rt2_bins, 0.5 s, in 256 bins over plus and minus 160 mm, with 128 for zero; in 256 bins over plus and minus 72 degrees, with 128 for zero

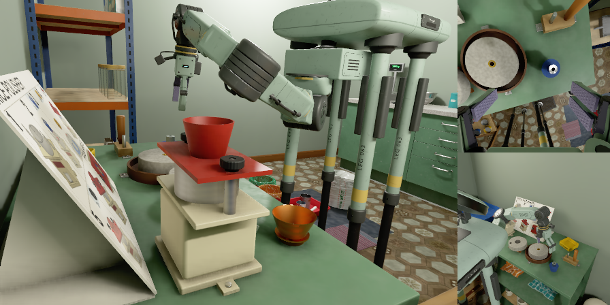R 506 -246 1021, 4 -11 -99, -43 -90 8, 120. Base. Camera 966 590 1135, -60 -76 -26, -79 61 5

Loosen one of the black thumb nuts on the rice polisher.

0 156 185 140 129 127 118 108 128 128 128
